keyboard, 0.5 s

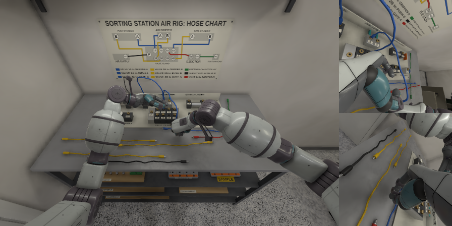R 68 604 454, 13 92 38, -99 11 7, 0, tips 19 56 151, 33 59 153, 8 67 155. L -14 471 519, 91 17 -38, -23 -56 -80, 23, tips 24 -28 133, 25 -88 135, 9 -54 93. Base. Head 0 45. Camera 664, 0 71 71, 100 0 0

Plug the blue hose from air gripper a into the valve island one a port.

L> d44 f1 s39 k2 q2 x1
